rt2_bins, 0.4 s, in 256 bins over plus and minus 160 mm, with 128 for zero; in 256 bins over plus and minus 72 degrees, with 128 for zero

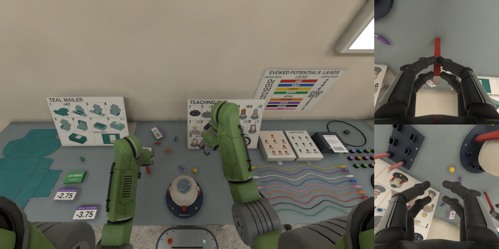R 466 -103 192, 9 8 -99, -60 80 1, 23, tips 19 -19 147, 18 20 147, -18 20 147, -18 -19 146. L 436 207 119, 29 3 -96, -11 99 0, 0, tips 18 6 146, 18 -7 146, -18 -12 147, -18 15 146. Base. Head 0 50. Camera 110 0 787, 64 0 -77, 0 -100 0

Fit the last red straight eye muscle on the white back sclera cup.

0 128 128 128 128 128 128 209 128 128 128 128 128 128 128 128 128 128 128 128 131 124 127 131 101 128 255 128 128 128 128 128 128 128 128 128 128 128 128 128 128 128 128 128
